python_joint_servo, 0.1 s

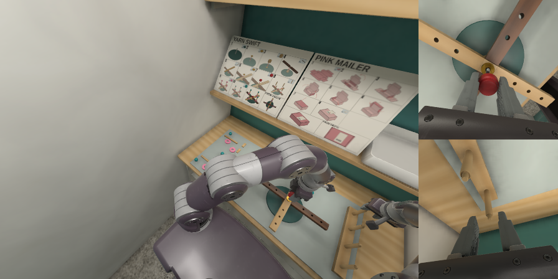R joints 17 45 20 72 11 18 -17, 621 -343 136, 43 -7 -90, 16 99 0, 35. L joints -33 37 27 72 0 43 144, 454 -67 130, 0 0 -100, -93 -36 0, 32. Torso joints 800. Base. Camera 0 53 813, 47 46 -75, 70 -72 0
right.servo_j([0.289, 0.781, 0.353, 1.250, 0.188, 0.310, -0.296])
right.gripper.move(0.035)
left.servo_j([-0.577, 0.652, 0.474, 1.254, -0.003, 0.758, 2.519])
left.gripper.move(0.032)
torso.move(0.800)
base.move(0.000, 0.000, 0.000)

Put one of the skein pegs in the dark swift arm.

left.servo_j([-0.581, 0.691, 0.474, 1.227, -0.003, 0.744, 2.523])
left.gripper.move(0.023)
